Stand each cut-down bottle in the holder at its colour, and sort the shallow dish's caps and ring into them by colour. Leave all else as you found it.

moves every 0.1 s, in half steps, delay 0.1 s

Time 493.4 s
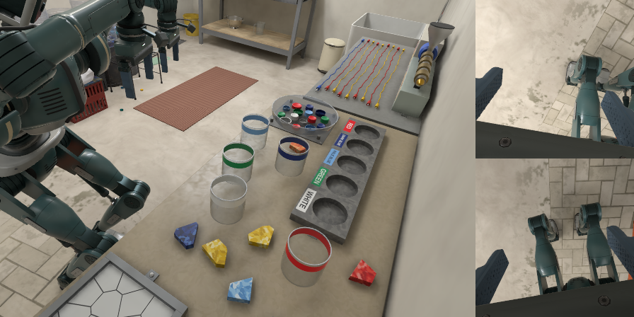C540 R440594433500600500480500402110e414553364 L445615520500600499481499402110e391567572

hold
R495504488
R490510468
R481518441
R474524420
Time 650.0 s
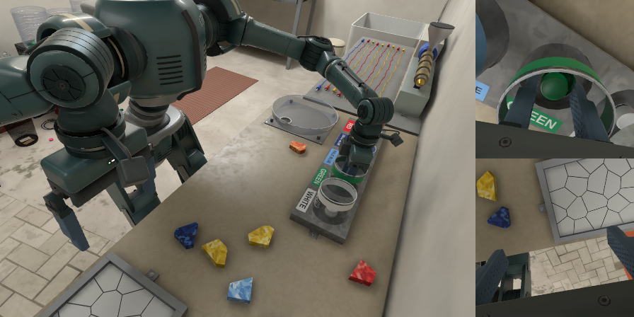C540 R461586317500600500446500416110e391558314 L584637394500600500475500403036e565575466

hold
L500478500
L500452500
L498424502
L497410512
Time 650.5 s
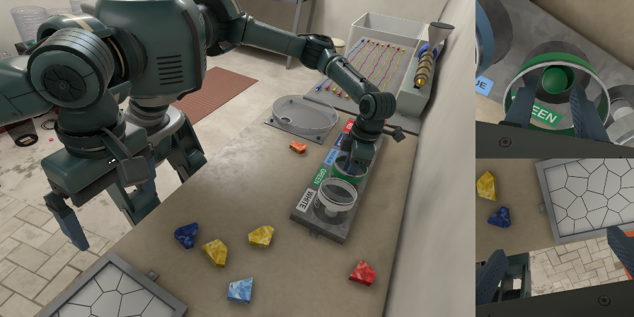C540 R461586317500600500446500416110e391558314 L584630394500600500475500403036e566572467

L491422543500496500500e509464545
L484448574500490500516e508474574
L479476595500486502500e503488594
L477498599500486502500
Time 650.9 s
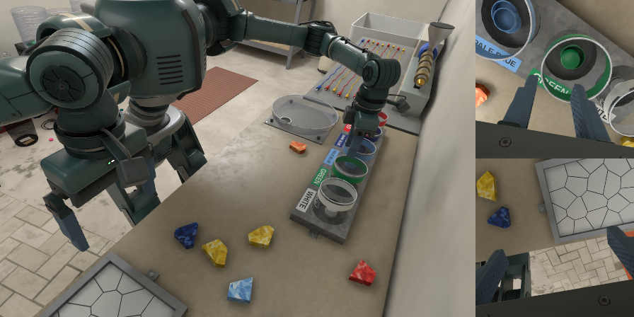C540 R461586317500600500446500416110e391558314 L582615405501600500480500402046e567566482

L477510601502486500500
L475514599502486500500
L471520600500486502500
L471522596500486502500
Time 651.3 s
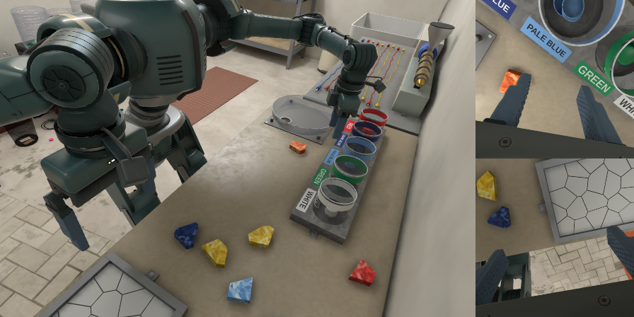C540 R461586317500600500446500416110e391558314 L577617427501600500490500401052e563567504

L467526596500484500500
L464526595500486500500
L462528595502486502500
L462530593502486502500
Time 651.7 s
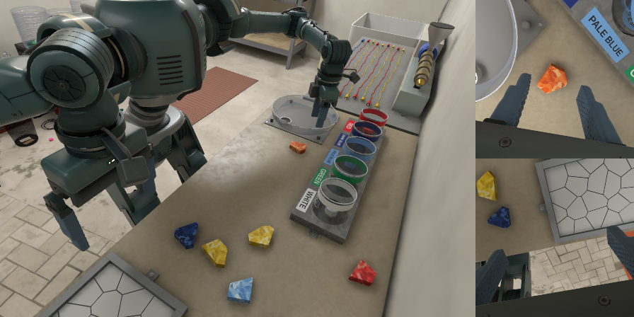C540 R461586317500600500446500416110e391558314 L569622448501600500501500400052e552567524

L462530589500486500500
L462530589500486500500
L464534589500484500500
L465540584500484502500
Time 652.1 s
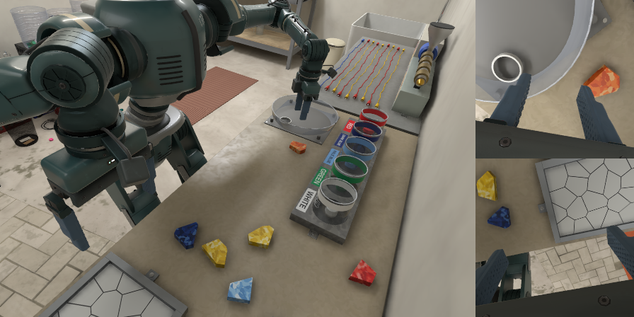C540 R461586317500600500446500416110e391558314 L561629468500600500512500401052e536562541

L473540561500486502500
L484536538500488500500
L494524519502492500500
hold
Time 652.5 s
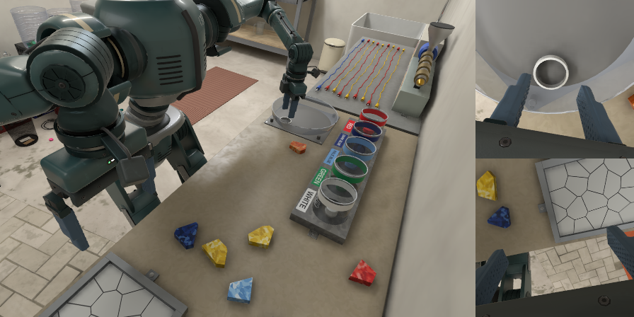C540 R461586317500600500446500416110e391558314 L556637480500600500522500402052e528558546

L500500500500500500500
hold
hold
L502528500500502500500
